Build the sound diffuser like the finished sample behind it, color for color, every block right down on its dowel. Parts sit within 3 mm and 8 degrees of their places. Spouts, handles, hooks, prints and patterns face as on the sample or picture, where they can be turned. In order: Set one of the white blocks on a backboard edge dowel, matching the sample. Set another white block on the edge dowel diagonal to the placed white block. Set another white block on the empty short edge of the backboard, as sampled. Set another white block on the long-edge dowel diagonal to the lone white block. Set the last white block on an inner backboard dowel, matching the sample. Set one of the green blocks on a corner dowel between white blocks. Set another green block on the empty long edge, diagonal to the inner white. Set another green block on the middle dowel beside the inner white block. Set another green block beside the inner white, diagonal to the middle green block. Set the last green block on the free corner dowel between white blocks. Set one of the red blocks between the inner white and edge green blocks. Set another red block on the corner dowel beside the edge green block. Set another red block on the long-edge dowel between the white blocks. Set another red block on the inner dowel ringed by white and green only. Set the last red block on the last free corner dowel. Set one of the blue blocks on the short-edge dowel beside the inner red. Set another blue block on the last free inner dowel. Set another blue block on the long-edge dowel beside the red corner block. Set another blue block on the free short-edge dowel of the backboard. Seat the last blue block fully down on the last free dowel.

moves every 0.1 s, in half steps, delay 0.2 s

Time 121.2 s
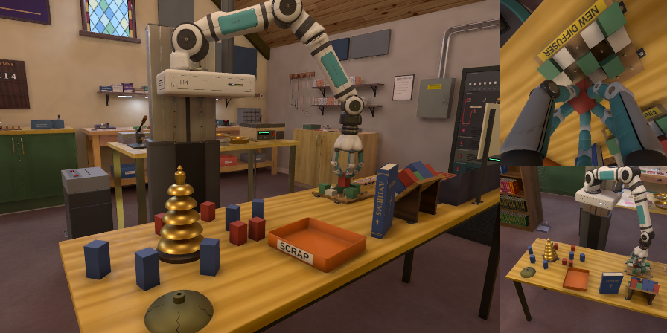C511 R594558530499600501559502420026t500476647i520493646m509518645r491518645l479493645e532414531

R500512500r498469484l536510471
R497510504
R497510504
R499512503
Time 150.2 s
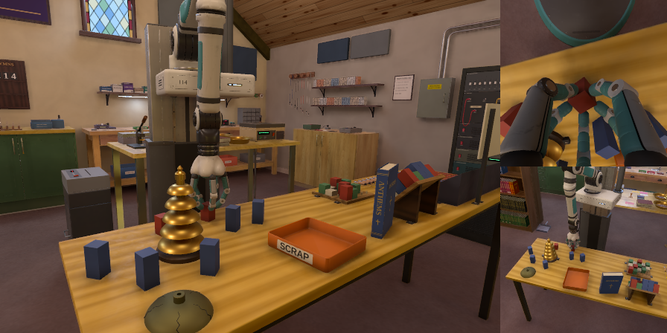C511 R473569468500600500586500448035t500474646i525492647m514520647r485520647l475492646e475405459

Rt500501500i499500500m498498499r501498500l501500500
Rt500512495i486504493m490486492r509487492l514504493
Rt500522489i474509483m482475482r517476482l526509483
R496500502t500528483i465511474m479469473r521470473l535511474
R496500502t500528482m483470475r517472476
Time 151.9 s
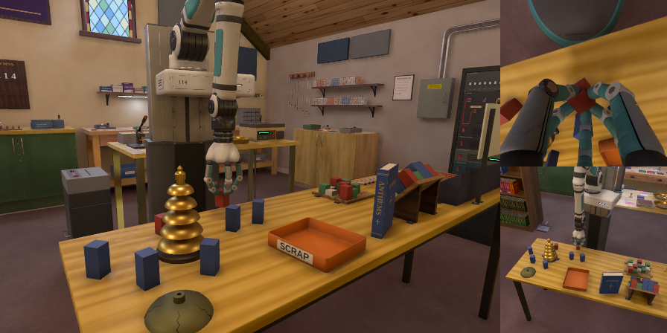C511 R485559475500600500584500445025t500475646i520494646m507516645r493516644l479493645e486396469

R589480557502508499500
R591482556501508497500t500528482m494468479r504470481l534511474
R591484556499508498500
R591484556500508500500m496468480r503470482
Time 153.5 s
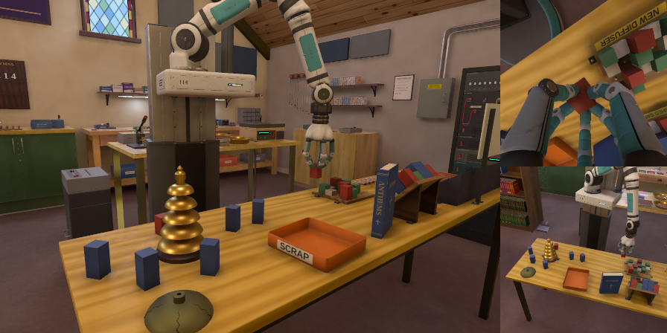C511 R568548526499600500568501427025t500475646i520494646m508516645r492516645l479493645e521393528

R589496557502508499500
R589500555499506498500
R579504549499506498500
R565510542502506499500
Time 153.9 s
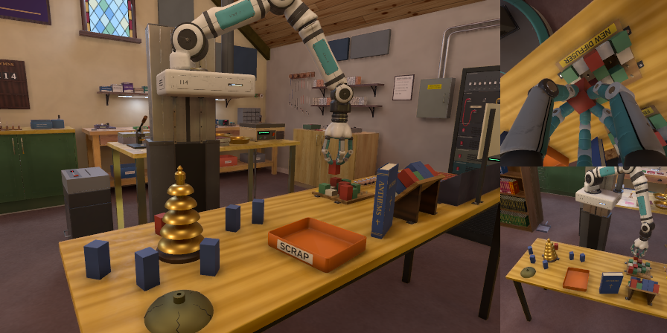C511 R589547538499600500563500423025t500475646i520494645m508516645r492516645l479493645e526401536

R547514529502504499500
R527518518
R511514508499502498500
R501506502
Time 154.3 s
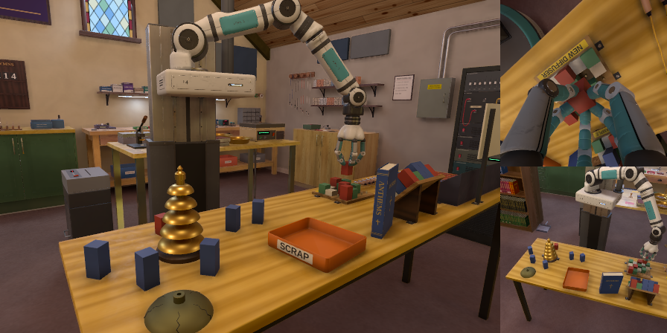C511 R602550546499600500560501420025t500475646i520494645m508516645r492516645l479493645e531413541

hold
Rt500529481i465511472m501468482r498470484l535511472
R498498501
R500500500502500499500
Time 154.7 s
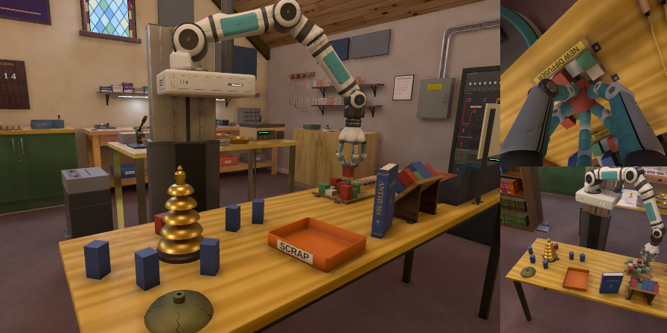C511 R603552547500600500560500420025t500475646i520494646m508516645r492516645l479493645e532416541

R501506497502502499500
R500510496
R497512499
R497514499
R497516499
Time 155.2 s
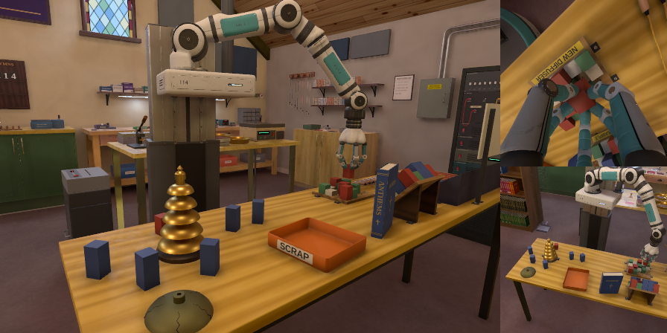C511 R604553547500600500559501419025t500475646i520494646m508516645r492516645l479493645e532417541

R497518499
R496520502
R496514502
R498504501
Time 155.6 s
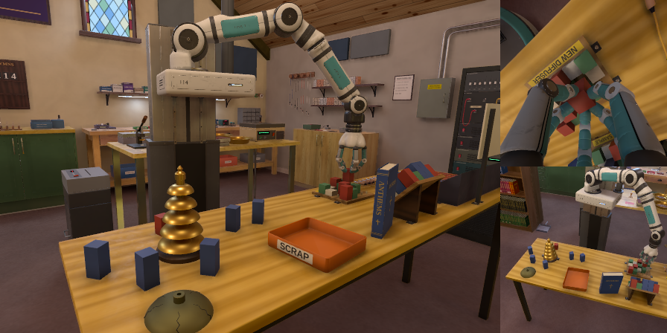C511 R604557547500600500559500419025t500475646i520494646m508516645r492516645l479493645e533420541

hold
Ri465510472m501469483l536510472
hold
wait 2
R497496499t500530481m502469483r498471485
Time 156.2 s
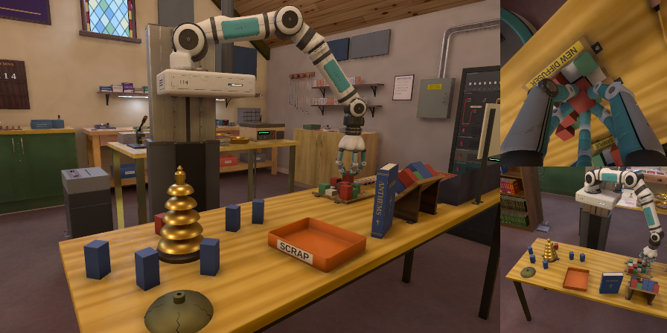C511 R604559547500600500559500419025t500475646i520494646m508516645r492516645l479493645e534422541

hold
R497496499
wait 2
R497504499
R498512496
R498516496
R497516499i465509472r497471485
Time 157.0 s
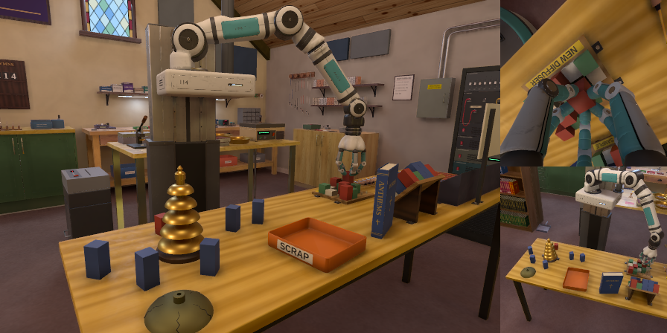C511 R603560546500600500559500419025t500475646i520494646m508516645r492516645l479493645e534422541

R498508501
hold
hold
hold
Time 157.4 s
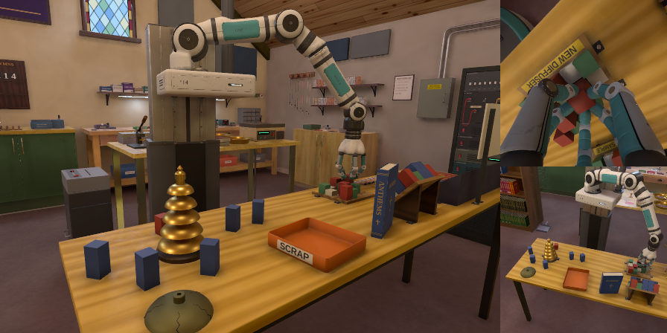C511 R604563546500600501559501419025t500475646i520493646m508516645r492516645l479493645e534425541

R498500501
R496504502
R496508502t500530480i465508472m502470484r497472486l536509472
R498512501
R497518499
R496524500i465508473l535509473
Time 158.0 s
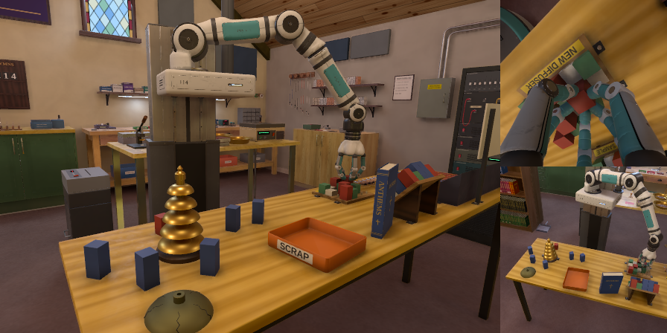C511 R603564546500600500559501419025t500475646i520493646m508516645r492516645l479493645e534426541

R496530500
R495534498
R493530499t500527484i468511475m483471474r517473476l533511476
hold
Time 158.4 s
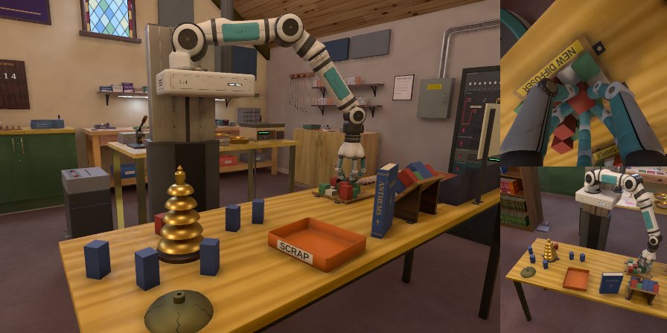C511 R604567547500600501559500419025t500475646i520493645m508516645r492516645l479493645e535429541

hold
hold
R495520498t500521489i475508484m488477483r511478484l526508484
R495512498t500507497i491503496m496492496r504492496l510503496
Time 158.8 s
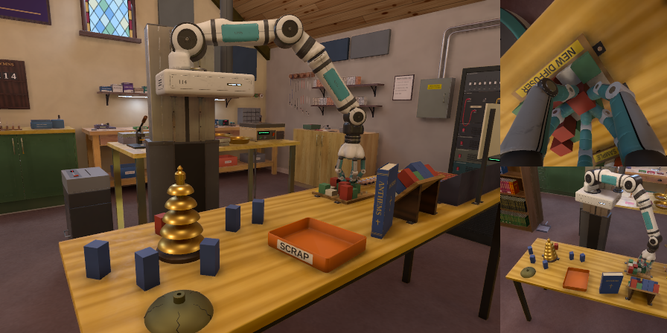C511 R604567547500600501559501419024t500475645i520494644m506516644r494516644l478494645e535430541

R496506500500502500500t500499500i500500501m500500501r500500501l501500500
R496502500r500501500l500499500
R496500500i500499500m501500500
R496496500t500500499i500499499m501500499r500500499l500499499
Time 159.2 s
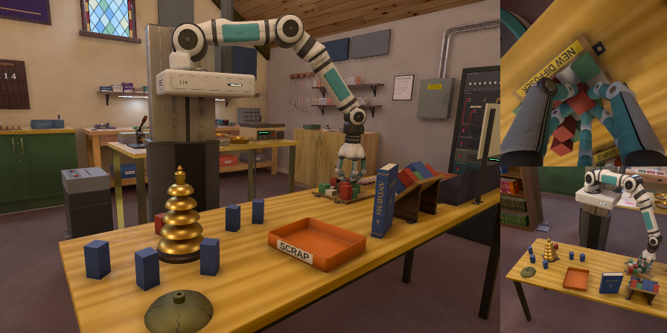C511 R604567547500600501559501419027t500473646i521494646m507517645r493517645l477494646e535429541

Rt500498499i502499499m502502499r499501499l499499499
R498490501
R498474501i501499499r498501500l499499500
R495458498497500499500t500501500r499501500
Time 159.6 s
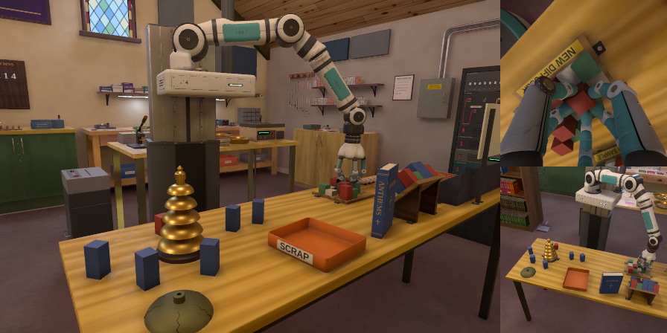C511 R604567546500600501559501419030t500471645i523494645m508519645r492519644l476493645e535429541

R476454487497506499500i501499500m501501500r498501500
R456458472500512500500t500498501i505498501m507505501r493506501l496499501
R435468458500516500500i506498502m508506502r492506502l496498501
R422478449500520500500m508505502r493505502l496498501
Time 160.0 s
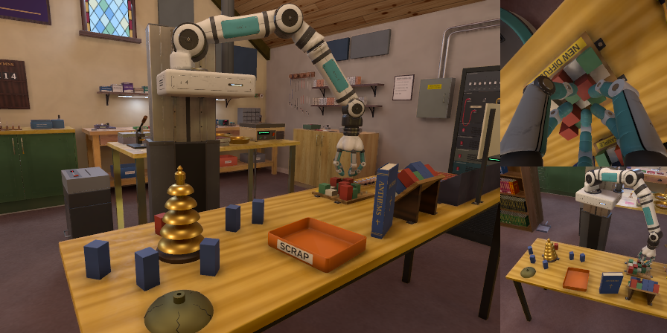C511 R600559545500600500556500417032t500472645i524493645m509520644r491520644l475492645e533421540

R412486442501522502500t500499501r495502502
R410490441501520502500t500499501r497501501l498499501
R412492440498520501500i501499500m502501500
R411494439498522501500
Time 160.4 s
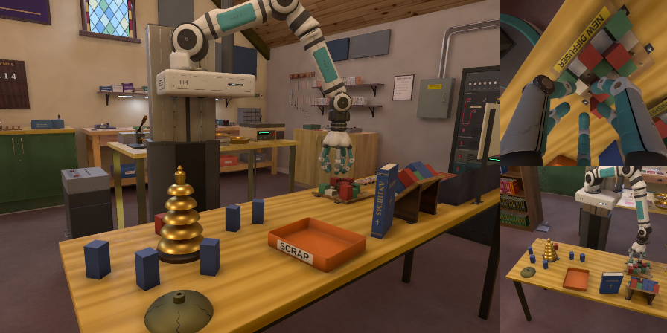C511 R583555533500600501543500410046t500469646i529491646m517525646r482525646l471491646e529407534

R409494439500522500500
R410496441500520500500
R410498441498520501500
R410498441499522503500
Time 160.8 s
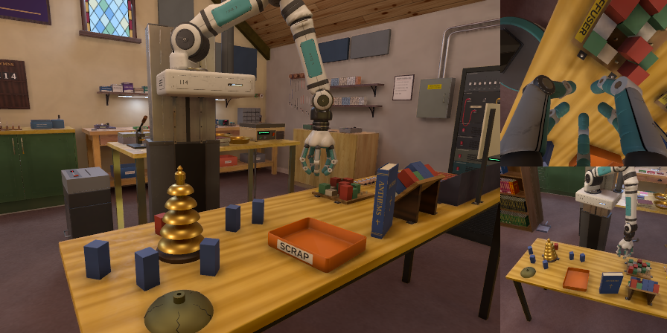C511 R564553520501600500528500404047t500468647i530490646m519526646r482525647l470490647e524398526

R410496441500522500500
R409498439500520500500
R409498439498520501500
R410498441498522501500
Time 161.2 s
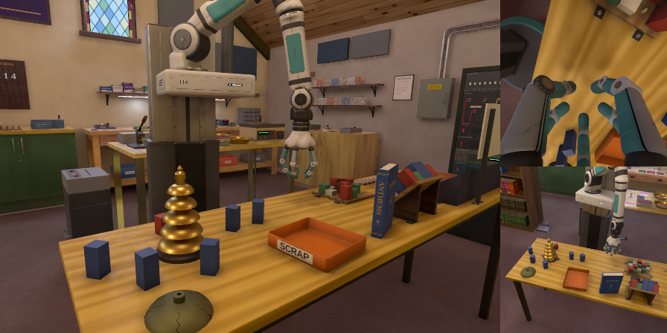C511 R544553507501600500512500401048t500468647i530490646m519526646r481525647l470490647e519392515

R411500443500522500500
R410500441500520500500
R409500439501520502500
R410500441500522500500
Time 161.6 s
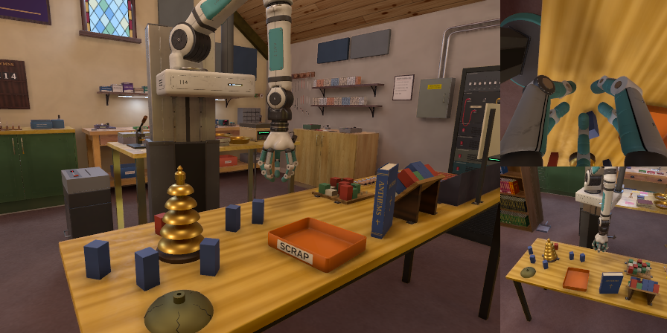C511 R524553493500600500496500400048t500468647i530490646m519526646r481525647l470490647e512390502

R410502441500522500500
R408502442500520500500
R410502441500520500500
R410502441500522500500
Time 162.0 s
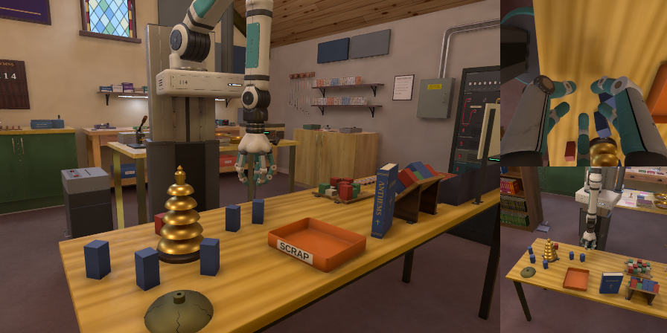C511 R504554480500600500479500402048t500468647i530490646m519526646r481525647l470490647e501389487

R410502441500522500500
R412502440498522501500
R413504439498520501500
R412504440500520500500
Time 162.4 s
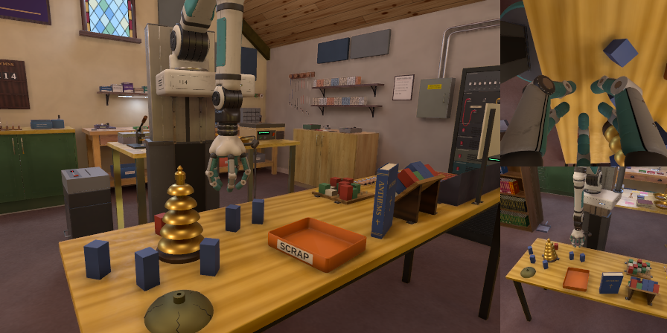C511 R484555467500600500464500407048t500468647i530490646m519526646r481525647l470490647e484390472

R412506440500522500500
R412508442500522500500
R415512443500520500500
R420514445500520500500
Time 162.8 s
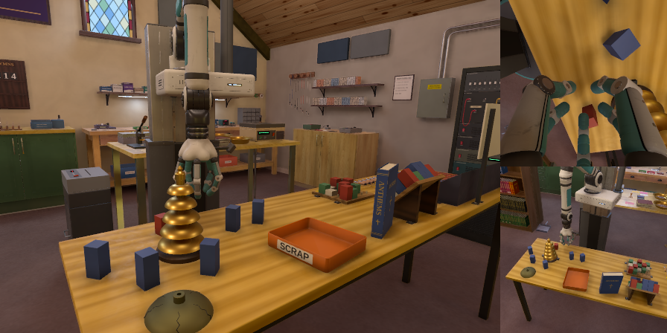C511 R465556454500600500449500414048t500468647i530490646m519526646r481525647l470490647e465392463

R431516453498516501500
R445518464498514501500
R465520477500510500500
R481518487500506500500
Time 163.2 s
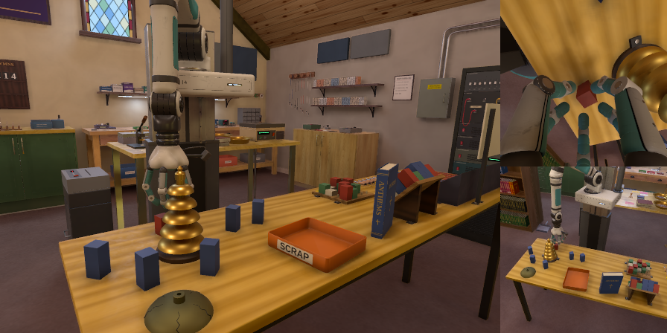C511 R448560443500600500438500422048t500468647i530490646m519526646r481525647l470490647e449396459

R491510495
hold
hold
R501498502
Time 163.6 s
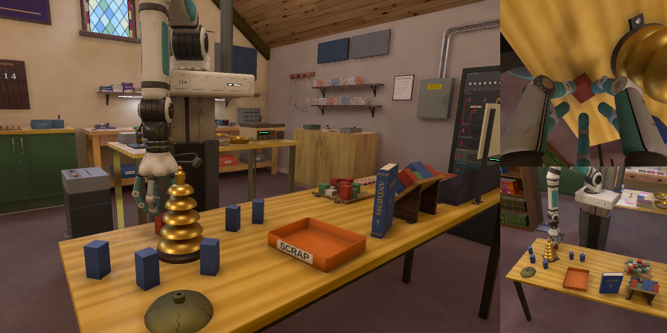C511 R445563440500600501435500424048t500468647i530490646m519526646r481525647l470490647e445400456

hold
hold
R501500502
hold
hold
